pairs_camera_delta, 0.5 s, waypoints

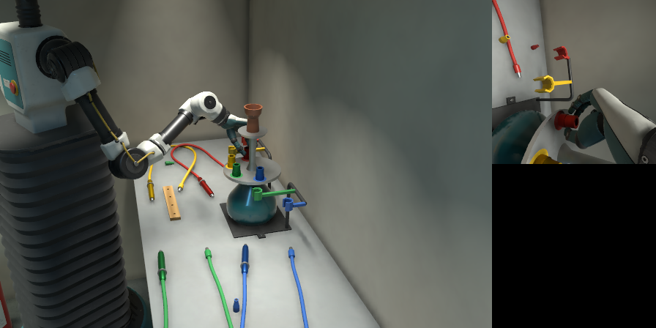R 5 -48 1676, 41 91 5, 64 -33 69, 27, tips 15 26 124, 24 68 125, 6 68 125, -10 40 65, -22 39 58. Base. Camera 922, 1 -90 -44

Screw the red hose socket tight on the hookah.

position x=-2 y=+0 z=-2 rotation rx=+0.6 ry=-31.2 rz=-15.0 grip=+1 thumb thumb_x=+0 thumb_y=+0 thumb_z=+0 middle middle_x=+0 middle_y=-1 middle_z=+0 ring ring_x=+0 ring_y=+0 ring_z=+1 little little_x=+0 little_y=+0 little_z=+1 | base forward=+0 left=+0 turn_left=+0.0
